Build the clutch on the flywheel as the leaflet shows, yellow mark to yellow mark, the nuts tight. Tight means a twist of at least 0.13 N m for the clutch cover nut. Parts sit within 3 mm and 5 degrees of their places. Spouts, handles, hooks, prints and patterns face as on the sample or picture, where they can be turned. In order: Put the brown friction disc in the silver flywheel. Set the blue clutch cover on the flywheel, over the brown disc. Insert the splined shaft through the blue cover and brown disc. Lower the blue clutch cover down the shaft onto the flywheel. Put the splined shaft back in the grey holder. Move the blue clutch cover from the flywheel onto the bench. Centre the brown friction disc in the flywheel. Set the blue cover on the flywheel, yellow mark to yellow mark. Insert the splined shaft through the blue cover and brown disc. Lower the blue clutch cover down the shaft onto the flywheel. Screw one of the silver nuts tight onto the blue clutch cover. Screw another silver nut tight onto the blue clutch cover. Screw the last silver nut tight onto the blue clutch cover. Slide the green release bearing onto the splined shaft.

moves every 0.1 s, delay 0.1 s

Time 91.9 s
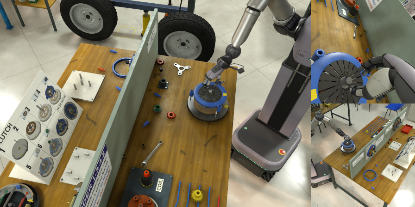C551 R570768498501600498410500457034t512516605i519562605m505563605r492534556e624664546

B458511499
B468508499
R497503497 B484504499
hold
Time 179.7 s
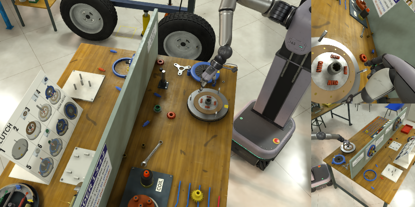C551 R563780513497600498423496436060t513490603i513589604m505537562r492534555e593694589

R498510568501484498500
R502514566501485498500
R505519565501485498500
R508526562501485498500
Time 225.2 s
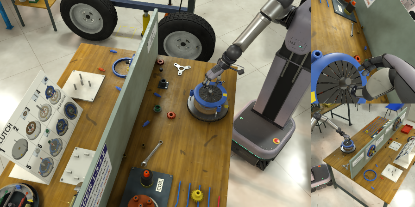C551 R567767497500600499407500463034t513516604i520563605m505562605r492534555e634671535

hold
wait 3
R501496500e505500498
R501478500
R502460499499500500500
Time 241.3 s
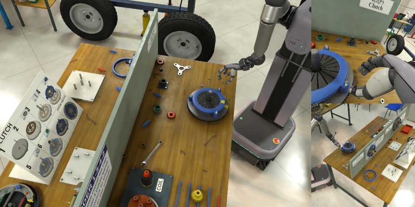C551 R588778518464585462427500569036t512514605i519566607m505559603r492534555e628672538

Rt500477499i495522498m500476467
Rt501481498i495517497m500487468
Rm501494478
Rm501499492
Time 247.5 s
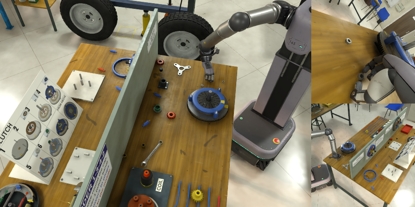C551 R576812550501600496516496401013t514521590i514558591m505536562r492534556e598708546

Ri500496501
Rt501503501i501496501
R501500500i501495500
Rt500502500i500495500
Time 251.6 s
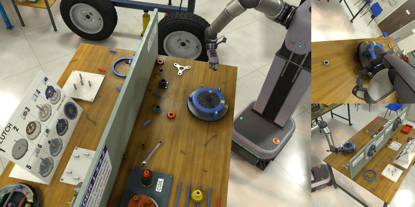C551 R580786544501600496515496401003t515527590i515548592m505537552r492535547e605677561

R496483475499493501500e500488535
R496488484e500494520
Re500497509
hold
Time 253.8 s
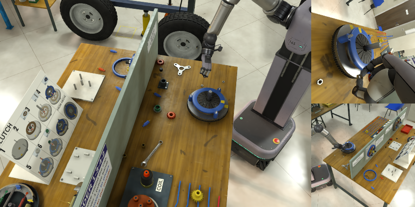C551 R561783531469595496506498400003t515527590i515548592m505537552r492535547e601678578

hold
Re499503508
hold
R501499500500500501500
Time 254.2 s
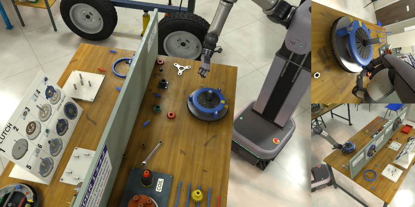C551 R559784532464593497504499400003t515527590i515548592m505537552r492535547e600679582

R501499500
hold
hold
R499500500501501501500
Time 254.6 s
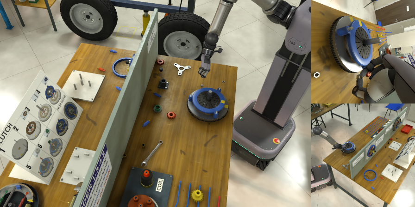C551 R559783532464593497504499400003t515527590i515548592m505537552r492535547e600679582

R496501501503503502500e497503506
R494502502506504502500e496506513
R496503503508505501500e495509519
R500503503509504499500e495510518
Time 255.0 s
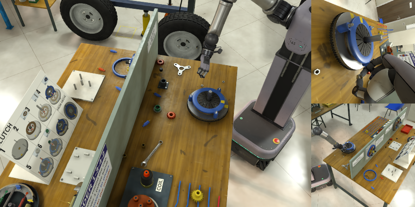C551 R557784533462592503501504400003t515527590i515548592m505537552r492535547e599680585

R504502502507502497500
R505501501
hold
hold
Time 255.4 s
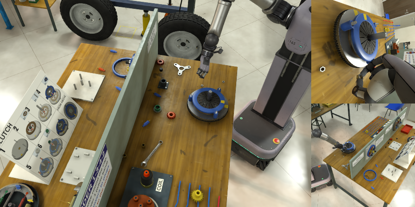C551 R558785533464593510499510401003t515527590i515548592m505537552r492535547e598682589

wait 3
R502500500500500499500
R504500500499500497500
R507500500498499494500
R513499499496497491500e496525539
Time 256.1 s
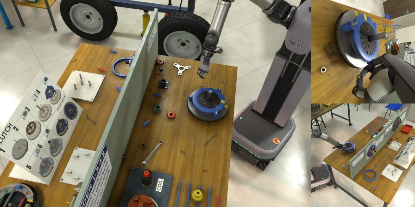C551 R559785533467594509499509400003t515527590i515548592m505537552r492535547e598684592

R522497496495493487500e497531544
R533493491494487483500e499529539
R542485485494481480500e499524527
R546478481495478479500e500512514
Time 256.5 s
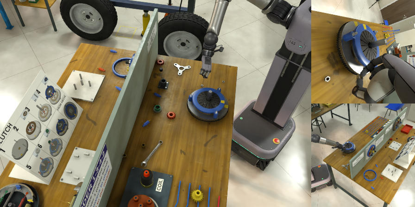C551 R566785532479598503508505400003t515527590i515548592m505537552r492535547e597693604

R543473480496478482500e500502503
R534474483497481486500e500497496
R523481489498487491500e500496495
hold
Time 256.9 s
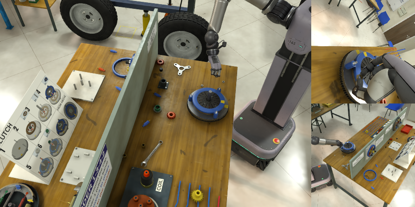C551 R580776526500600496532496405003t515527590i515548592m505537552r492535547e597693604

hold
hold
hold
hold
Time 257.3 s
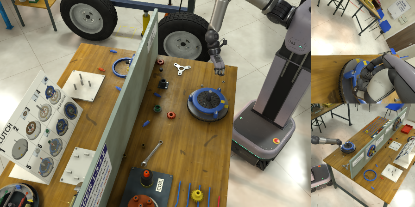C551 R581775525502600495534495406003t515527590i515548592m505537552r492535547e597692604

R501499498
R502497496501498499500e500492491
R503494492502496499500e500485480
R504491486502494499500e501477467
R504488480501493499500e504472458
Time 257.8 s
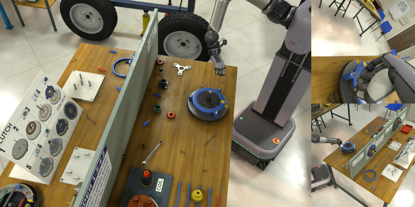C551 R582774524503600497537496407003t515527590i515548592m505537552r492535547e597689599

R505487475500492500500e506472453
R505487472499493501500e508475453
R505489474498494501500e508481460
R504492480498496501500e506488471
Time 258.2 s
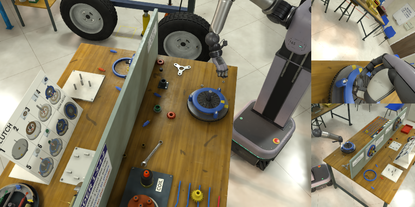C551 R583770515503600497545496411003t515527590i515548592m505537552r492535547e599680584

Re504494484
hold
hold
R501499499
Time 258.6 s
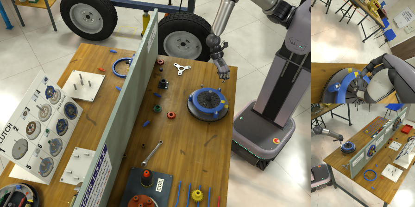C551 R583770513503600496546495412003t515527590i515548592m505537552r492535547e600679580

hold
hold
R501521499
R501539499
R501540500
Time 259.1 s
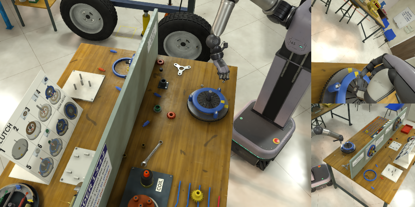C551 R584776512503600496546495412003t515527590i515548592m505537552r492535547e598682579

hold
R501509500
hold
hold
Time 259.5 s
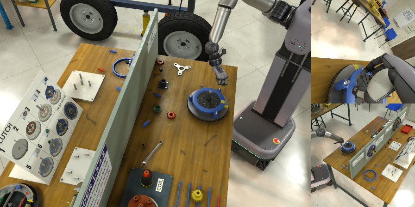C551 R583781512502600496546495412003t515527590i515548592m505537552r492535547e596686579

R501500500
R500505500
R500514500500499500500
R501517500
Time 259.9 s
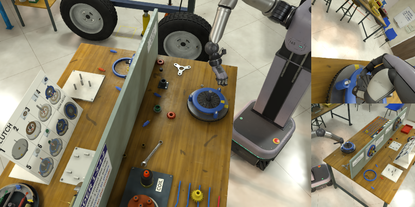C551 R583782513502600496546495412003t515527590i515548592m505537552r492535547e595687578

R501514500
hold
hold
hold
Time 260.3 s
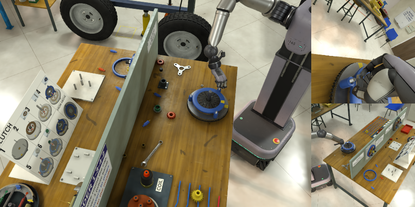C551 R583786513503600496547495412003t515527590i515548592m505537552r492535547e594690578

hold
R501503500
R501506500
R500508500
R500508499
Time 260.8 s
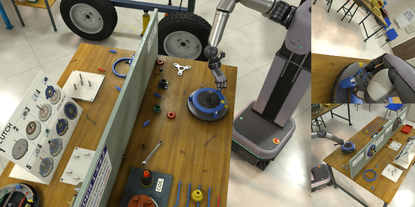C551 R583787513503600496547495412003t515527590i515548592m505537552r492535547e594691578

R501507500
R501507500
R501507500
R501507500500501501500
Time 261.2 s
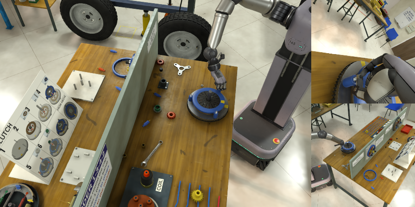C551 R583790513503600496547495412003t515527590i515548592m505537552r492535547e593693577

R501504500500507501500
R501502500500516500500
R501500501500534500500
R500500501500551500500
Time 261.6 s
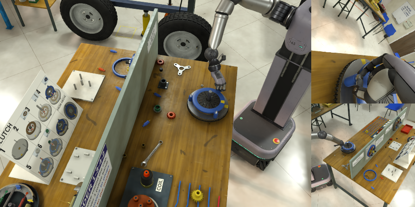C551 R583791512502600495534495406003t514527590i515548592m505537552r492535547e593693580

R500500502500563500500
R501500502500569500500e496520538
R501500503500571500500
R501499503501572500500
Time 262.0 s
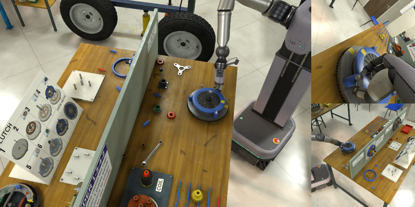C551 R583791513498600495455495411003t514527590i515547592m505537552r492535547e592697590

R501499503501572500500
R502499502500572501500e493514462
R502499502500573501500
R503499501500573502500
